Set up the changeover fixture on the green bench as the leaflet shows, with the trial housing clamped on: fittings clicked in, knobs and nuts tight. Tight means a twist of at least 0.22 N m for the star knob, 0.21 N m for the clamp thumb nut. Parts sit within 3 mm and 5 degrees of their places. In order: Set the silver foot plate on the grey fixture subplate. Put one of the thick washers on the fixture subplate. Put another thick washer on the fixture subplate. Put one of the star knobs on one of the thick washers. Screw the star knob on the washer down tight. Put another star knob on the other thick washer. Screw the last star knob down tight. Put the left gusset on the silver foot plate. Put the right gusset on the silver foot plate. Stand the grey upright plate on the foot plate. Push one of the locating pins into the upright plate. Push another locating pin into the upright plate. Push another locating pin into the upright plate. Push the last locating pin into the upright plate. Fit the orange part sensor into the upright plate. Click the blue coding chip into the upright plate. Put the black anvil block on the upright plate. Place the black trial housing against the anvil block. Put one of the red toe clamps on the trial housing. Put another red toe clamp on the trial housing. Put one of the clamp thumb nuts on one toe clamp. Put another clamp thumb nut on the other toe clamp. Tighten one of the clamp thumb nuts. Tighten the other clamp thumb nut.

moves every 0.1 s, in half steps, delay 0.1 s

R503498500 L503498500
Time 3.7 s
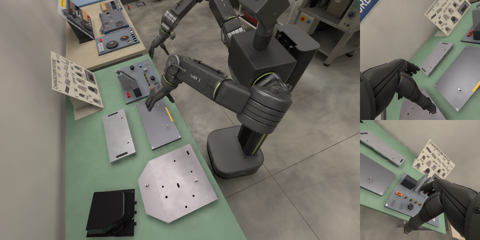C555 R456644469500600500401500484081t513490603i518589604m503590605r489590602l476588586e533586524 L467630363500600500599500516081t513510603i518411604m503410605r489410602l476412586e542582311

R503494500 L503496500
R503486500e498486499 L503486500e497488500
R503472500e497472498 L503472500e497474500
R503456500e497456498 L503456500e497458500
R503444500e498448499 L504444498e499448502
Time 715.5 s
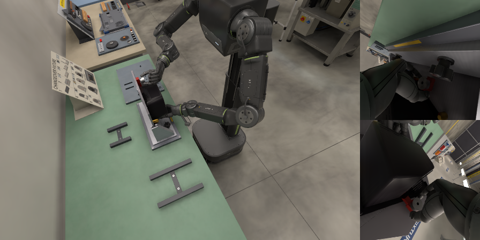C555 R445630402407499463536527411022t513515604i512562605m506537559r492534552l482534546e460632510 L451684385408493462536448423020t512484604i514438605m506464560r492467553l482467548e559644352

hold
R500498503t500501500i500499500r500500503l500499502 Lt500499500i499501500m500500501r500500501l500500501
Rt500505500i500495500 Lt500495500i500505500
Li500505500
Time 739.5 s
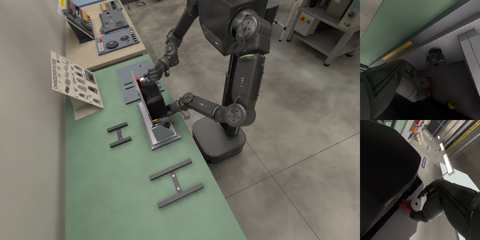C555 R444629401407499463537487408023t513514605i514562606m505538554r491534549l482534544e472645512 L450683385408492461530420448019t513483604i514439605m505463555r492465548l482466544e548638347

R499502504555498519500m500499506r500499503 L507506500549508518500i498499500m500500505r499499504l501502503
Rt500501500m500500505r500499503 Li499499500r499500503
Rr500500502l500500501 Lm500500502r500500503
Rm500500502r500500502l501500501 Lr500500502l500500501
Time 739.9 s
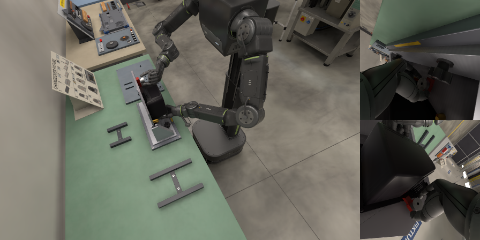C555 R444630402407499462536530411021t513515605i513562606m505536560r492533552l481533547e459631509 L451684385408493462536449422020t513484604i513438605m505463561r492466553l482468548e558643351

Rt500502500i500498500r500501502l501499503 Lt500499500r500500502l500499502
R503498500500500500500t500505500i500495500 Lt500495500i500504500r500500501
Rt500505500
Rt500502499i500497499 Lt500495500i500504500
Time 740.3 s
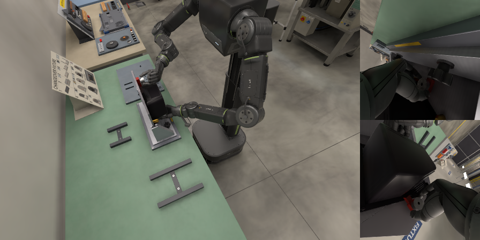C555 R444630402407500462536530412018t513517605i513560606m505536562r492534555l482533550e459631509 L451684385408493462536450421019t513483604i513438605m505464562r492466555l482467550e558643351

Rt500508498i500491497m500500499r500500499l500500499 L502498501t500498500i500501500
Rt501517496i502483495m500500497r500500497l500500498 Lt501490498i501509498m500500499r500500498l500500499
R502498504t502523493i503479493l501500498 Lt502482495i503517495m500500497l500500498
Rt502522493m500500497l501500498 Lt502478493i503520494r500500497l501500498
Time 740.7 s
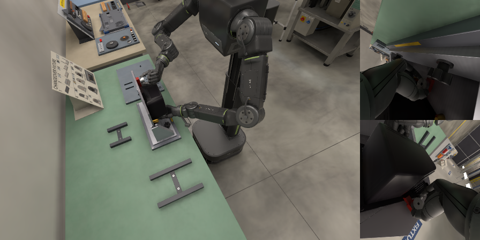C555 R444630402407500462536530412014t513520604i513557605m505536560r492534553l482533549e459631509 L451684385408493462536450421014t513480605i513442605m505464562r492466555l482467549e558643351

Rt502522493i503479493m500500497r500500498l501501498 Lt502477492i503521493m500500497l501500498
R503498502475500490500r500500498 L500496503476498493500t502478493m500500497r500500498l501499498
R503498502440500477500i502478492m500500497r500500498l500500498 L500496503442496478500r500500498
R503498502408500464500e606604524 L500498503411492464500m500500497r500500498l500500498
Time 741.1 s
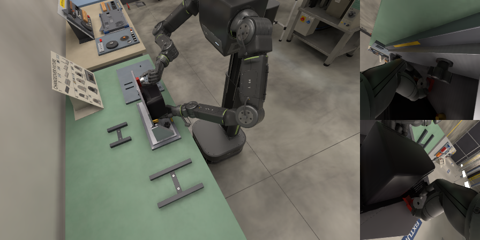C555 R444630402407500462537523410013t512521604i515557605m505536557r492534551l483533547e459632510 L451684385408492462536444425013t513478604i514443605m505464557r492466552l483467547e558643351

R503496502391500457500t503520494i502481494m500500498r500500498l500500498 L502500501390492454500
R505498503392500458500t501517495i503484495m500500498r500500498 L504502501392492452500m500500497r500500498l500500498
R505500503407500466500t499514497i502488497m500501498r500501498l500501498 L504500501405494457500
R504506505425502471500t497513497i500492498e686584436 L503500502421494466500
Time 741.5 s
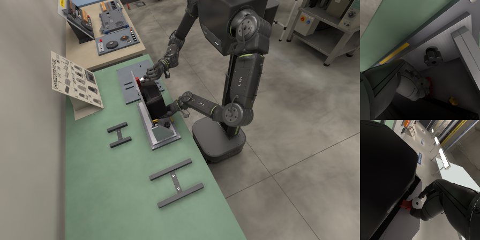C555 R444629402407501462535460415014t515519605i514555605m505537554r492534549l482533545e480651511 L451684385408492463520407471013t515479604i513443605m505464554r492466550l482467545e544637348

R502508504437502475500t497512497i500494498m500501499r500501499e603540455 L503498502432494471500m500499499r500499498l500499499
R503506502454500482500t498511498r500501499l500501499 L502498501451494480500
Rt501511498i501491498
Rt504516496i502484496l500501500
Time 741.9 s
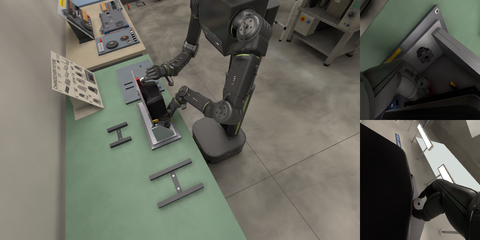C555 R444630402407501462526430434015t510520604i513558605m505538553r492535548l482534543e502661504 L451684385407493463505400506013t513479604i513443605m505463553r492465548l482466544e535638352

R503498502496500499500t504521493i503478492 L503498502496498499500
Rt504520494i503479493 Li502520493r499499499l500499499
Rt503518495i503481494r499501500
Rt503516495i503483495
Rt503514496i503486496 Lt500480493i503519494r500499500
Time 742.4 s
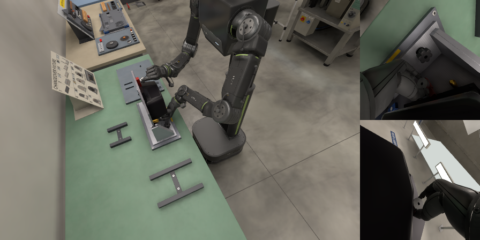C555 R444630402407500462526428436014t512521604i512557605m505538553r491536547l482535543e501660504 L451684385408493462504401509013t514479604i512443605m505463553r491464547l482465543e534638353

Rt503512497i502488497r500500499 Lt500480494i503518495
Rt502510498i501490498 Lt500483495i503515496
Rt501504499i500496499r500500499 Lt500493499i501507499
R505498503502500501500t499500500i500500499r500500501 L503500502502500501500t500501500i499500500r500501500
R505500503520500507500t500499500i500501500e516504499 L505500503519502508500t500501500i499499500
R505496503540500516500t500499500i500501500e482494514 L503498502542504517500t500501500i500499500
R506494502559500524500t500498500i500501500e419470538 L503498502559506524500t500501500i500498500
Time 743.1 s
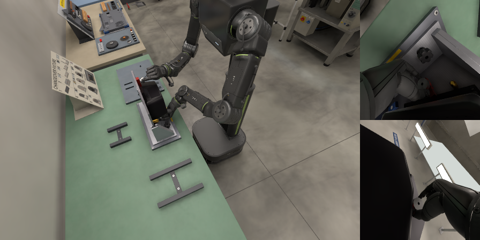C555 R444630402407501463527432432017t512519604i512560605m505538553r491536548l482535543e502661504 L451684385408493462506400504017t514481605i512441605m505463553r492465547l482465543e535638353

R504494501574500533500t500496500i500502500 L502498501576506532500t500502500i500497500
R502500501595500538500 L502498501593508539500i500498499
R499506502610500542500 L500498503606510544500t500503500i500499500m500501502r500500501l500501501e582506482
R499508504616500543500 L502498501611512547500t500502500m500500505r500502503l501503503
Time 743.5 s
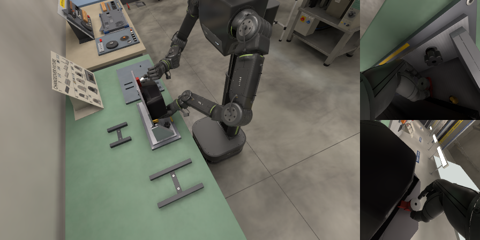C555 R444629402407499463536472411022t512515604i512561605m505538553r491536548l482535543e483653511 L451684385408492461525411460020t513483605i512438605m505463553r492465547l482465543e543638348

R501506506603498539500m500499504r500499502l500499502 L506500502597512539500m500501506r500501505l500501504
R501502506570498525500t500501500m500500505r500499504l500499503 L508504499564510524500t499500500m500500505l500501503
R500500503m500500505l501498504 Lm500500504r500500502l500500504
Rt501501500m500500505r500500503l500500503 Lm500500503r500500502
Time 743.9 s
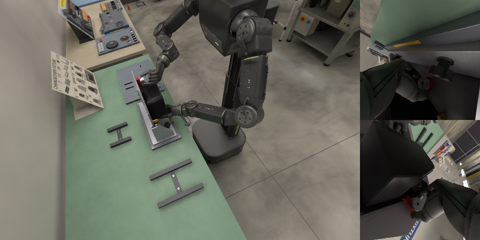C555 R444630402407499462536528411021t512516604i512562605m505537557r491535551l481534546e460633510 L451684385408493462536448422021t513484605i512438605m505464559r492466552l482467547e557642350

Rm500499504l500500501 L500500503l501500503
Rm500500502r500500502l500500501 Lr500500502
Rt500505500i500495500m500500502r500499503l501499502 Lt500495500i501505500m500500501r500500502
Lt500494500
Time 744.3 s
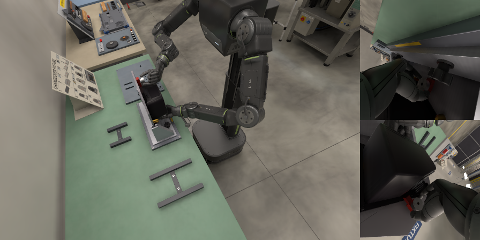C555 R444630402407500462536531412021t513516604i512562605m505537561r491535553l482534548e459631509 L451684385408493463536450421021t513484605i512438605m505464562r492466554l482467550e558643351

Rt500505500 Lt500497500i500502500
Rt501504499i501495499 Lt501491498i501508498m500500499l500500499
Rt501512497i502487496m500500498r500500498l500500499 Lt501483495i502516495m500500497r500500498l500500498
Rt502520494i503480493m500500497l500500498 Lt502478493i503522493
R502500504486500495500t502522493i503479492r500500497l501500498e507508507 L500498503488498496500m500500497r500500498l501500498
R502498504454500482500i503479493m500500497l501500498 L500496503456496483500t503478493i503521493m500500497r500500498l501500498
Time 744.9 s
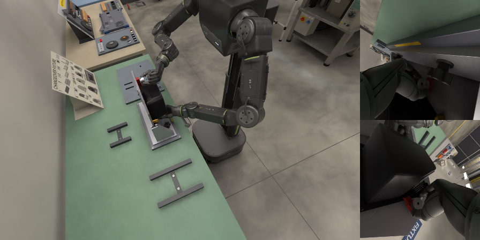C555 R444630402407500462536530412014t513520604i513557605m505537560r491534554l482533549e459631509 L451684385408493463536450421013t512479604i513443605m506464560r492466554l482467548e558643351

R503498502420500468500t502522493r500500498l501501498 L500498503423492470500r500500498
R503496502397500459500m500500497r500500498l500500498 L502500501397492459500t501478493m500500497r500500498l500500498
R503496502388500457500r500500498l500500498 L503502500387492452500
R505498503399500463500t502520494i502482494m500500497r500500498l500500498 L503500500398492454500t498479493m500500497r500500498l500500498
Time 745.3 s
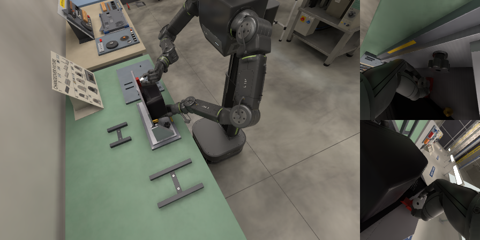C555 R444629402407501463537492408014t513520604i514556605m506537557r492534551l483533546e469642512 L451684385408491462531423444013t516479604i513443605m506464557r492466551l483467546e550639347

R504504505414500469500t500519494i501485495r500500498e700596439 L504500501411492459500t497480494i503519494r500500498e423496526
R504508505429502472500t499516496i501490497m500500498r500501498e624550453 L504498501423492467500t498482495i503516495m500499498r500500498l500500498
R503508502447500477500t498514497i500492498m500501498r500501498l500501499e551516473 L502498501443494477500t498484495i503515495r500499498l500499499
Rt500511498i501492498 L500498503466496486500t499487497i502513497
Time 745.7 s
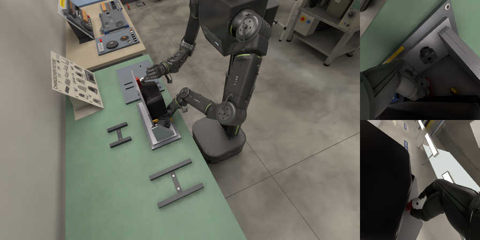C555 R444629402407500462530439427014t513520604i513556605m506537554r492534549l482533544e499660505 L451684385407492463510401495013t513479605i512443605m506463554r492467549l482467544e537637350

R503500502t502504499i500495499m500501500r500499500 Lt500494499i500506499r499500500
R505498503t503498500i500498499m500499501r500499501l500499501 L503498502t501500500i499500500m500501501r500501501l500501501
R503500502515502506500t503498500i501499500e507502500 L503498502517500507500t501501500i500499500
R502498504537502517500t502497500i501500500e493498510 L503498502539502518500t500501500i500499500
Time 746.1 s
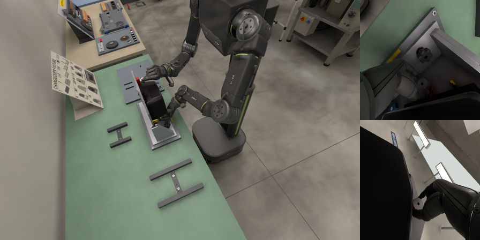C555 R444630402408500462526428436016t511520604i512558605m506538553r492534548l482534544e501660504 L451684385408493463504401509015t513480605i512442605m506463553r492466548l482466544e533638353

R503494502556500525500t501497500i501501500 L503500502559504524500t500502500i500498500
R504492501573498532500t500496500i500501499 L503500502574506530500t500503500i500497500
R503496500591498538500 L502498501593508539500
R500504503608500542500i500502500m500500502r500500501l500500501 L499498502606510544500t500503500i500499500m500500503r500500502l500500501
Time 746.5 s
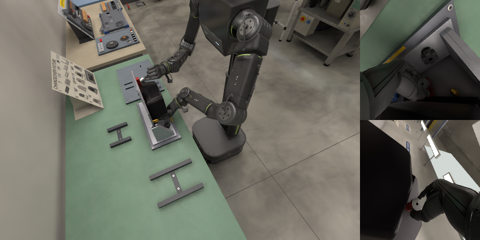C555 R444629402407499463532450420020t513516604i513559605m506537554r492534549l482533544e493658508 L451684385408492462516403482018t513482605i512439605m506464554r492467549l482467545e539637349

R499508504616500543500 L502496501611512547500t500501500m500500505r500500503l500500503
R500508507609500540500t500501500m500500504r500500502 L504498501599512541500m500500505e591538523
R501504506575498526500i500501500m500500505l501500501 L508504499566510525500m500500505l501501502
Rm500500505r500500502 Lr500500502l501501502
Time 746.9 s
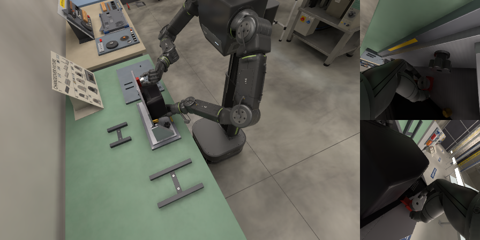C555 R444629402407499463537513408022t513515604i513561605m506537556r492534550l482533545e464637511 L450683385408492461535438430021t513484605i512438605m506464558r492467552l482467547e554641349

Rt499501500l500500501 Ll500500501
R498498503504500501500m500500502r500500502l500500501 Lm500499501r500500502l500500501
R499498502l500500501 Ll500500501
R502498501500500500500t500503500i500497500m500500501r500500503l500500504 Lt500495500i501504500r500499502l500500502
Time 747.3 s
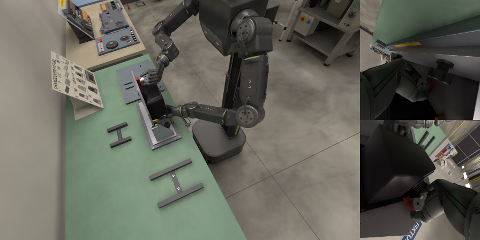C555 R444630402407500462536530412021t513516604i513562605m506536561r492534552l482533546e459631509 L451684385408493462536450421021t513484605i512438605m506464562r492467554l482468549e558643351

Rt500505500i500496500 L502498501t500494500i501505500
Lt500498500i501501500
Rt500502500i500499500 Lt500493498i500506498l500499499
Rt500506499i500494499l501500499 Lt501485496i502515496m500500497r500500497l501500498
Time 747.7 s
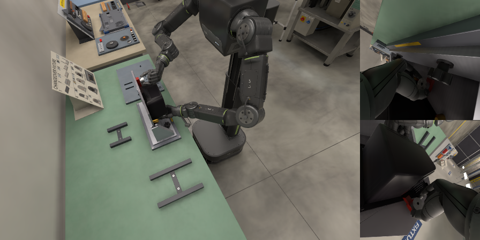C555 R444630402407500462536530412016t513519604i513559605m506536562r492534555l482533550e459631509 L451684385408493462536450421015t513480604i513442605m506463562r492466555l482467550e558643351

Rt501514496i502486496m500500498r500500498l501500498 Lt502477493i503521493l501500498
Rt502521493i503479493m500500497 Ll501500498
Rt502520494r500500497l500500498 Lt502478493i502520494m500500497r499500498l501500498
R502500501491500496500t502521494i503479493m500500497l500500498 L500498503491500499500r499500498l500500498
R502500501458500483500m500500497r500500498 L500496503460496487500m500500497r500500498l500500498
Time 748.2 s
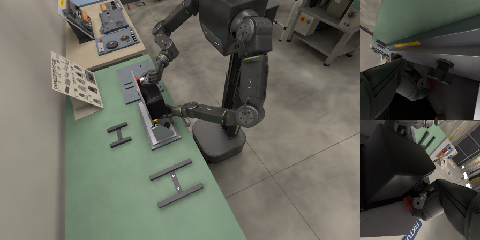C555 R444630402407500462536530412013t513521604i514557605m506536559r492534553l482533548e459631509 L451684385408493462536449421013t512479604i513443605m506463558r492466552l483467547e558643351

R502498501423500470500i502480493r500500498l501500498e580584525 L500496503426494472500t503478493i503520493m500500497r500500498l500500498
R502498501399500460500t503522493m500500497r500500498 L500498503400492458500t502480494i503519494r500500498
R503498502388500457500 L502500501387490452500t498482494i502518494m500500498r500500498l500499498
R505500503401500464500i501482494m500500498r500500498l500500498 L504502501399492455500t497483495i502516495m500499498r500499498
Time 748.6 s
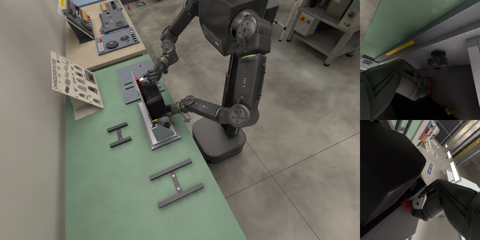C555 R444629401407501462537485408014t513520604i514556605m506537556r492533550l483533546e469642512 L451684385408491462529419449013t516479604i513443605m506463555r492466550l482467545e550639347

R504502505419500469500e705600439 L504500501415494461500t496484495i502515495
R504506505434502473500i502484495m500501498r500501498e652560441 L504498501429494469500t496485496i502514496l500499499
R503506502443500477500t500521494i503486496l500501499e572524465 L502498501440494474500r500499499
R503504502462500485500t500519495i503486496 L500498503458496483500t499483495i503516495
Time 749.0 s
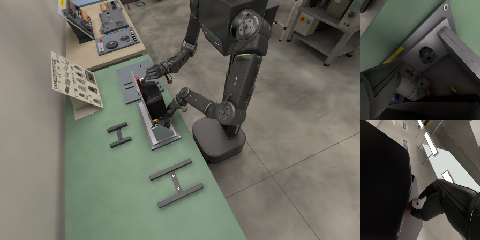C555 R444630402407501462529438427014t513520604i512556605m506537554r492534548l482533544e500660505 L451684385407492463510401496014t513479604i512443605m506462553r492465548l482466543e538637350

R503500502477500494500t502512497i502490497 Lt500487497i502512497
Rt502503500i499496499l500499500 L502498504t501496499i501504499
R503500502502500501500t503498500i499499499m500500501 L505498503503498502500t500501500i500499500r500501501
R503500502523500509500t502498500i499500500e510504500 L505498503522500511500t500501500i500498500
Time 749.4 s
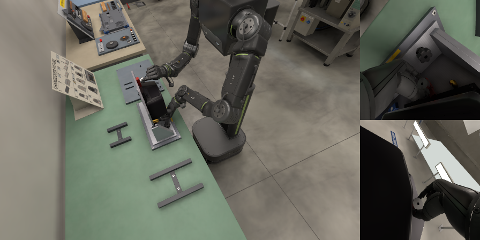C555 R444630402407500462526428436015t511520604i513558605m506538553r492534548l482534544e503661503 L451684385407493463504400509015t514480605i513442605m506462553r492465547l482465543e534638352

R503496502542500517500t502498500i500501500e472492519 L503498502543502518500t500502500i500498500
R503494502556500525500t501497500i500501500 L502498501557504523500t500502500i500498500
R504494501571498531500t500496500i500502500 L502498501572506529500t500503500i500498500
R502500501592500536500i500502500 L500500500591508538500
